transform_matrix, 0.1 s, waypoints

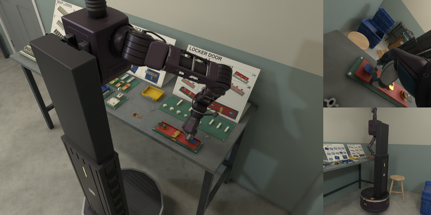R 269 -278 847, 0 0 -100, -100 -5 0, 14, tips 15 21 91, 15 57 92, 5 38 54, -9 35 49, -18 34 44. Base. Camera -435 -694 1803, 55 48 -68, 65 -76 0
matrix: 0.053 -0.999 0.001 0.269 -0.999 -0.053 -0.003 -0.278 0.003 -0.001 -1.000 0.847; gripper: 0.014; thumb: 0.015 0.021 0.091; index: 0.015 0.057 0.092; middle: 0.005 0.038 0.054; ring: -0.009 0.035 0.049; little: -0.018 0.034 0.044
base: 0.000 0.000 0.000

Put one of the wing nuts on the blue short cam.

matrix: 0.043 -0.999 0.007 0.268 -0.999 -0.043 -0.001 -0.278 0.002 -0.007 -1.000 0.841; gripper: 0.000; thumb: 0.015 0.024 0.089; index: 0.015 0.052 0.090; ring: -0.009 0.034 0.049
base: 0.000 0.000 -0.001
